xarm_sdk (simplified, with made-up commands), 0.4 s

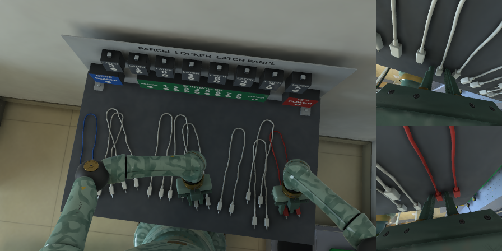R 288 -357 16, -53 -12 -84, 21 -98 1, 25. L 277 -43 16, -51 -14 -85, 27 -96 0, 25. Base. Camera 293 -19 1203, 20 3 -98, 13 -99 0
right.set_servo_cartesian([287.9, -357.3, 16.2, 179.6, 32.6, 12.2])
right.set_gripper_position(191)
left.set_servo_cartesian([277.1, -43.1, 15.7, -179.8, 31.7, 15.7])
left.set_gripper_position(195)
base.move(0.0, 0.0, 0.0)

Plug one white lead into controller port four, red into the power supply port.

right.set_servo_cartesian([288.4, -357.2, 14.5, 179.5, 32.2, 11.9])
left.set_servo_cartesian([277.4, -43.3, 14.1, -179.9, 31.6, 15.7])
